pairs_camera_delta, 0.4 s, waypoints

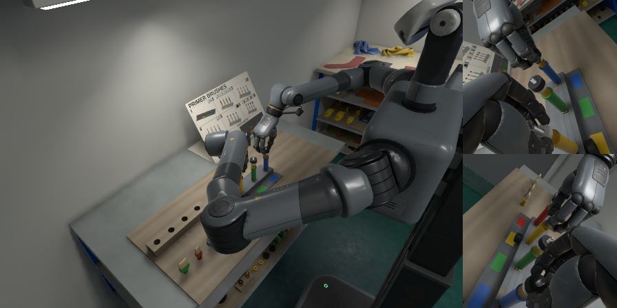R 137 -21 1163, 7 77 63, -75 46 -48, 18, tips 15 30 123, 25 66 125, 6 63 124, -13 41 58. L 31 64 1079, 5 78 62, -44 58 -69, 14, tips 16 -31 123, 25 -62 125, 6 -62 124, -13 -40 62. Camera 875, -6 -78 -63

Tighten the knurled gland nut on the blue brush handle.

R: position x=+0 y=+0 z=-2 rotation rx=+2.5 ry=+34.0 rz=+28.7 grip=-15 thumb thumb_x=+3 thumb_y=+11 thumb_z=-3 index index_x=-1 index_y=-7 index_z=-2 middle middle_x=+0 middle_y=-2 middle_z=-1 ring ring_x=+0 ring_y=+0 ring_z=-1 | L: position x=+2 y=-1 z=-1 rotation rx=+2.5 ry=+30.0 rz=+23.1 grip=-14 thumb thumb_x=+2 thumb_y=-10 thumb_z=-3 index index_x=+0 index_y=+5 index_z=-2 middle middle_x=+0 middle_y=+5 middle_z=-2 ring ring_x=+0 ring_y=-1 ring_z=-4
